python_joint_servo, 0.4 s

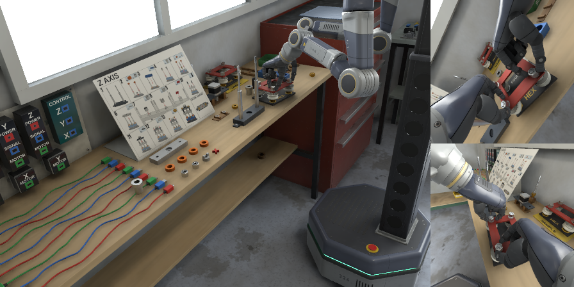R joints -28 12 13 84 42 -76 -24, 393 57 79, -39 37 -85, 69 72 0, 10, tips 14 29 124, 16 62 125, 6 45 63, -10 41 57, -22 42 52. L joints -62 -16 39 112 -7 -64 6, 406 157 80, 7 22 -97, -95 31 0, 10, tips 16 -29 124, 15 -64 126, 7 -44 64, -9 -41 57, -22 -41 52. Torso joints 669. Base. Camera -336 1414 698, 56 -65 -51, -79 -61 -8
right.servo_j([-0.489, 0.202, 0.224, 1.460, 0.726, -1.332, -0.416])
right.gripper.move(0.010)
right.move_thumb(0.014, 0.029, 0.124)
right.move_index(0.016, 0.062, 0.125)
right.move_middle(0.006, 0.045, 0.063)
right.move_ring(-0.010, 0.041, 0.057)
right.move_little(-0.022, 0.042, 0.052)
left.servo_j([-1.085, -0.280, 0.686, 1.961, -0.125, -1.119, 0.104])
left.gripper.move(0.010)
left.move_thumb(0.016, -0.029, 0.124)
left.move_index(0.015, -0.064, 0.126)
left.move_middle(0.007, -0.044, 0.064)
left.move_ring(-0.009, -0.041, 0.057)
left.move_little(-0.022, -0.041, 0.052)
torso.move(0.669)
base.move(0.000, 0.000, 0.000)

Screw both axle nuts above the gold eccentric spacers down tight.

right.servo_j([-0.488, 0.209, 0.223, 1.455, 0.725, -1.345, -0.426])
right.gripper.move(0.009)
right.move_thumb(0.014, 0.030, 0.124)
right.move_index(0.015, 0.064, 0.125)
right.move_middle(0.006, 0.044, 0.068)
right.move_ring(-0.010, 0.040, 0.059)
right.move_little(-0.022, 0.042, 0.053)
left.servo_j([-1.086, -0.278, 0.683, 1.959, -0.136, -1.123, 0.118])
left.move_index(0.016, -0.064, 0.125)
left.move_middle(0.007, -0.044, 0.066)
left.move_ring(-0.009, -0.040, 0.059)
left.move_little(-0.021, -0.041, 0.054)
